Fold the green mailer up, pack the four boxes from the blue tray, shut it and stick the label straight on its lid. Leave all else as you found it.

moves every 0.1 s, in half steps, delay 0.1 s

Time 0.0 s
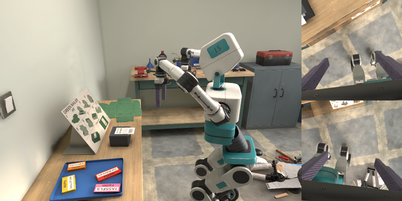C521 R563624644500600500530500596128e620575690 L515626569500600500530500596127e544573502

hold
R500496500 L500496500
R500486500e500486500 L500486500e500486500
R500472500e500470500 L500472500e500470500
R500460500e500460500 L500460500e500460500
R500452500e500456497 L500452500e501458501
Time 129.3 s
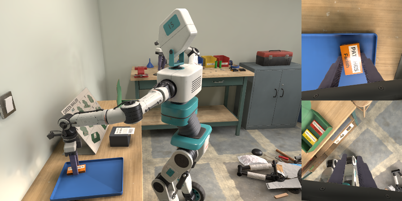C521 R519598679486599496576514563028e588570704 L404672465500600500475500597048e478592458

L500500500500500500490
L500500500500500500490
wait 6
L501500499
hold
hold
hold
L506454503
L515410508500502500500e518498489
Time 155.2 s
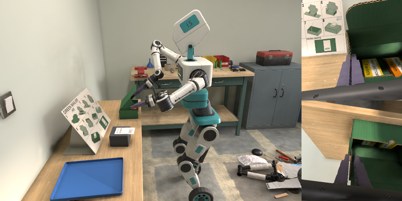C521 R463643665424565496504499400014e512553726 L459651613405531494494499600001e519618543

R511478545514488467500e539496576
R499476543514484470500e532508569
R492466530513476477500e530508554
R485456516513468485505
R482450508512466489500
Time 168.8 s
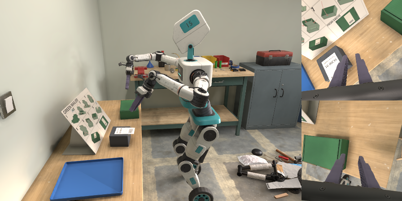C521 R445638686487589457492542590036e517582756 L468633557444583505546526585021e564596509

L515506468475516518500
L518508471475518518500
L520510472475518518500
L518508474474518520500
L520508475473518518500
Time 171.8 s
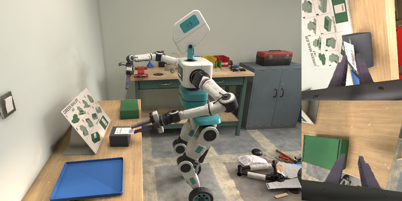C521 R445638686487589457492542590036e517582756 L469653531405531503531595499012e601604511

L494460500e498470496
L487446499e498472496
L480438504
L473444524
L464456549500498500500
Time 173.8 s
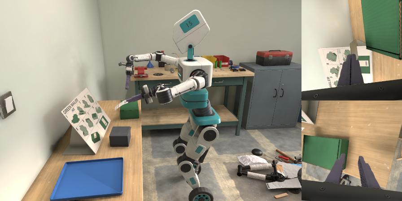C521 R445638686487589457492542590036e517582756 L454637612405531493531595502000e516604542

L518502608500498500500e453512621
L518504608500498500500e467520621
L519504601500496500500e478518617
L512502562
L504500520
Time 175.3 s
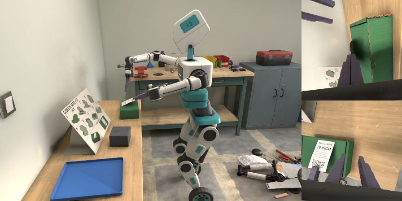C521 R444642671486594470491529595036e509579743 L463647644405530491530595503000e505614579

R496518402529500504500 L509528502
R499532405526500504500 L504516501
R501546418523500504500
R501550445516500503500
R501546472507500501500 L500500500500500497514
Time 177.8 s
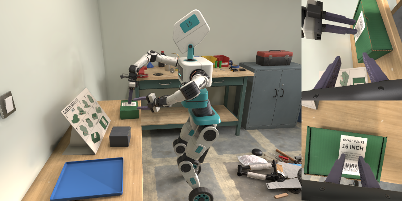C521 R456652643482598498491500600036e500573711 L470642606419524553530595503060e554588512

R530516503e503494508 L502502462501510499500
R510516504499500499500
R502478515496500499500
R502444534491500498506
R504446558483500498500
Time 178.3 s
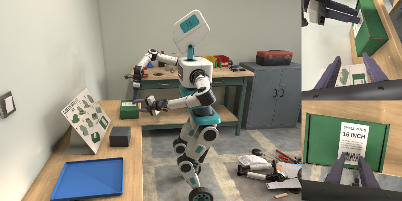C521 R462653645483598497491501600036e501571715 L470641598424523560531595503060e570594508

R506466578477500498511
R505474588476500497500
R505474588476500497515
R506474586476500497500
R507474587477500496505e566528597
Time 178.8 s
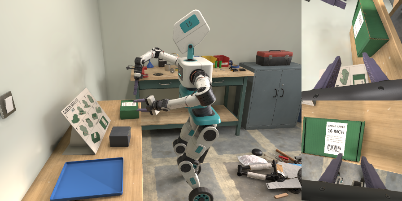C521 R464642665484596477491522597051e512572746 L471641598424523560531595503060e570594508

R506472589477500496500e570526584
R505472588477500496504e570530574
R506472586476500497500e570532563
R504476579479500497500e563524549
R501486547487500496500e532516524
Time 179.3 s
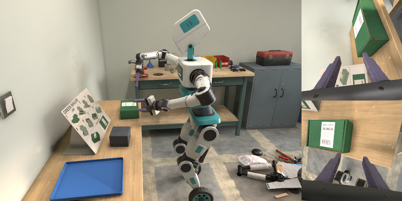C521 R466634690486588455492544589060e532581769 L470641598423523560531595503060e570594508

R501496514e504506504
Re499498499
hold
hold
hold
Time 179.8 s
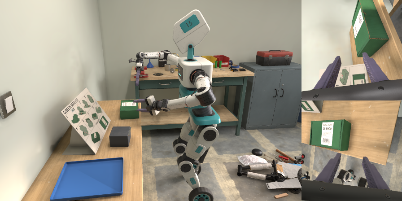C521 R466632696487586450492549587060e536582772 L470641598423523560531595503060e570594508

hold
hold
hold
hold
hold
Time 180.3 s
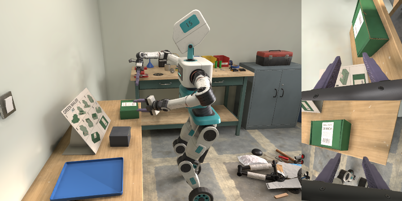C521 R466632696487586450492549587060e536582772 L470641598423523560531595503060e570594508

hold
hold
hold
hold
hold
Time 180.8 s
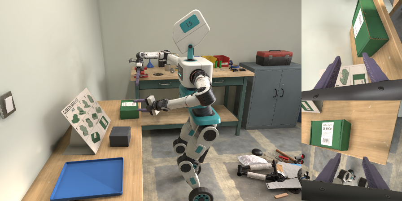C521 R466632696487586450492549587060e536582772 L470641598423523560531595503060e570594508

done
